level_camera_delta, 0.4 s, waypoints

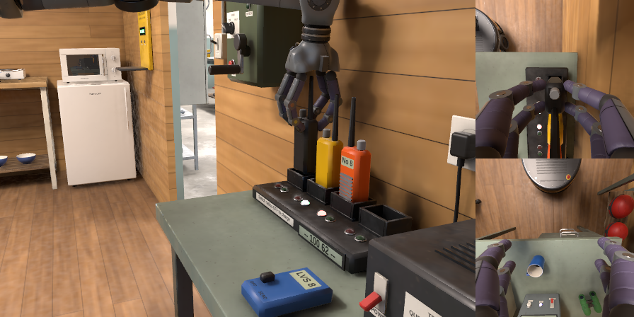R -586 82 454, 0 100 0, 93 0 37, 151, tips 22 -87 176, 22 87 176, -22 87 176, -22 -87 176. L 152 176 1002, -6 99 15, 94 1 35, 29, tips 22 24 175, 22 -25 175, -22 -24 175, -22 25 175. Camera 364, 0 25 97, 100 1 0

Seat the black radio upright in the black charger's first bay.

R500500500 L500510500500500500485t500476490i500534485m500534484r500467486
